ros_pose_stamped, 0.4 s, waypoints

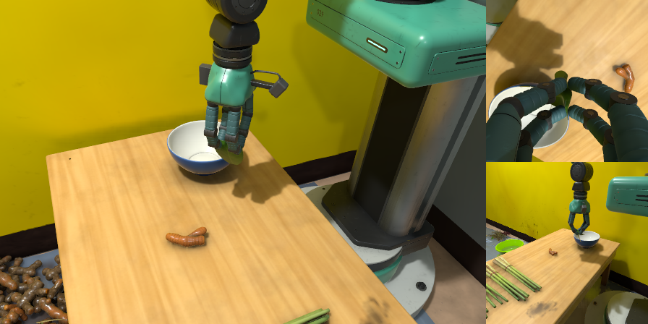R 349 7 130, 1 1 -100, 68 74 2, 0, tips 18 -7 146, 18 9 146, -18 8 146, -18 -8 146. Camera 566 527 523, -34 -71 -61, -92 39 5
pose: {position: {x: 0.3489, y: 0.0075, z: 0.1301}, orientation: {x: 0.363, y: 0.932, z: 0.007, w: 0.003}}
gripper: {position: 0.0000}
thumb: {thumb_x: 0.0182, thumb_y: -0.0068, thumb_z: 0.1458}
index: {index_x: 0.0184, index_y: 0.0089, index_z: 0.1460}
middle: {middle_x: -0.0184, middle_y: 0.0081, middle_z: 0.1459}
ring: {ring_x: -0.0184, ring_y: -0.0077, ring_z: 0.1456}

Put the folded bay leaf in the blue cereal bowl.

pose: {position: {x: 0.3577, y: -0.1061, z: 0.1283}, orientation: {x: 0.162, y: 0.987, z: 0.000, w: 0.002}}
thumb: {thumb_x: 0.0182, thumb_y: -0.0044, thumb_z: 0.1449}
index: {index_x: 0.0184, index_y: 0.0047, index_z: 0.1445}
middle: {middle_x: -0.0184, middle_y: 0.0047, middle_z: 0.1446}
ring: {ring_x: -0.0184, ring_y: -0.0050, ring_z: 0.1447}
